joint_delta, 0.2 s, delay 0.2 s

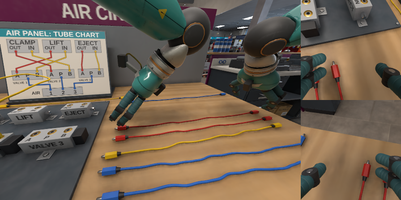R joints 95 66 -101 106 -126 82 42, 534 -368 906, 38 -54 -75, -87 -49 -9, 73, tips 0 -46 145, 12 44 147, -12 45 146. L joints 108 20 -102 85 -93 100 79, 453 77 907, 16 62 -77, 99 -15 8, 73, tips 0 45 145, 12 -44 146, -12 -45 147. Torso joints 475. Base. Head 0 26. Camera 200 0 1058, 90 0 -43, 0 -100 0

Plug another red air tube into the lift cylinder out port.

R470474493473473483518501t500500500i500500500m500500500 L474478482474477482504499t500500500i500500500m500500500 B500500500
